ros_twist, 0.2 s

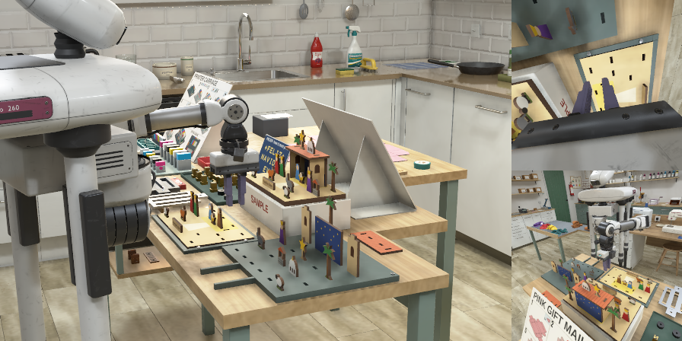R 658 216 952, 0 0 -100, -97 24 0, 20. Base. Camera -355 -1253 1483, 57 78 -25, 81 -59 -1

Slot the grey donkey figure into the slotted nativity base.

twist: {linear: {x: -0.009, y: -0.239, z: -0.021}, angular: {x: -0.01, y: 0.03, z: 0.00}}
gripper: {position: 0.020}
cmd_vel: {linear: {x: 0.000, y: 0.000}, angular: {z: 0.00}}
